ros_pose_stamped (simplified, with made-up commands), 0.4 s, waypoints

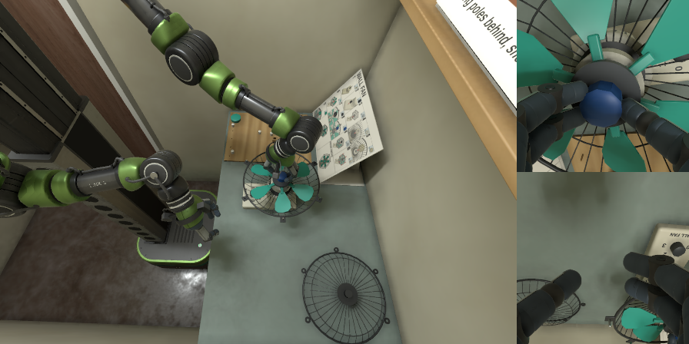R 375 -241 224, 34 7 -94, -20 98 0, 34, tips 0 -26 146, 12 25 146, -12 25 147. L 579 -53 187, 13 -4 -99, -95 28 -13, 23, tips 0 21 144, 12 -20 146, -12 -20 146. Base. Camera 508 -451 877, -1 51 -86, 100 3 0
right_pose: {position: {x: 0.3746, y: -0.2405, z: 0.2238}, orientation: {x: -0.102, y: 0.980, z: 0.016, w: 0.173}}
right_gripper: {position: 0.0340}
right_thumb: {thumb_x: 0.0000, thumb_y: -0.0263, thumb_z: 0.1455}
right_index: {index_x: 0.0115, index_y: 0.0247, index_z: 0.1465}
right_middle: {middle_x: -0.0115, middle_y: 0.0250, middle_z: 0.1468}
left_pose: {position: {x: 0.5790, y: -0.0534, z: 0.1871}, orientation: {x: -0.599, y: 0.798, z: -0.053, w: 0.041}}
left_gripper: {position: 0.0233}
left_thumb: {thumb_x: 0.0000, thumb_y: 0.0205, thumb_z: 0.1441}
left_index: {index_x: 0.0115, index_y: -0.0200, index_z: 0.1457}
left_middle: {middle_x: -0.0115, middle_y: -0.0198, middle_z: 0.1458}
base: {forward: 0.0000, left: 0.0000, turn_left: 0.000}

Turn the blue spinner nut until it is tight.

right_pose: {position: {x: 0.3745, y: -0.2404, z: 0.2239}, orientation: {x: -0.102, y: 0.980, z: 0.016, w: 0.173}}
right_gripper: {position: 0.0341}
right_thumb: {thumb_x: 0.0000, thumb_y: -0.0265, thumb_z: 0.1455}
left_pose: {position: {x: 0.5797, y: -0.0522, z: 0.1881}, orientation: {x: -0.152, y: 0.986, z: -0.062, w: 0.010}}
left_gripper: {position: 0.0085}
left_thumb: {thumb_x: 0.0000, thumb_y: -0.0053, thumb_z: 0.1322}
left_index: {index_x: 0.0115, index_y: -0.0001, index_z: 0.1377}
left_middle: {middle_x: -0.0115, middle_y: 0.0010, middle_z: 0.1378}
base: {forward: 0.0001, left: -0.0001, turn_left: 0.000}
